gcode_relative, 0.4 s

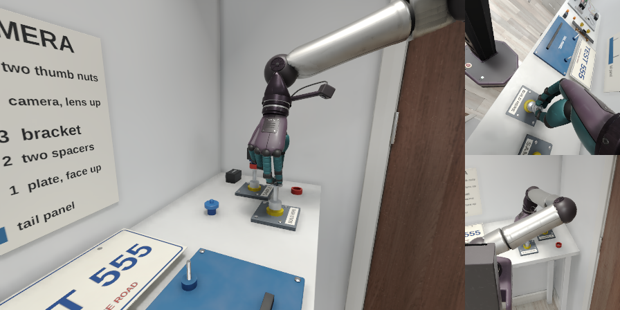R 432 -177 103, 5 -31 -95, -14 94 -31, 8, tips 15 35 124, 24 57 126, 6 59 125, -9 40 59, -21 39 54. Base. Camera 241 272 259, 56 -80 -22, -82 -58 1

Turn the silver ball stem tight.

G91 G1 X1.7 Y-1.5 Z0.0 A-0.2 B0.3 C-46.8 S0.0
M100 (ring) -0.3 1.2 -2.4
M100 (little) -0.1 0.0 -1.0
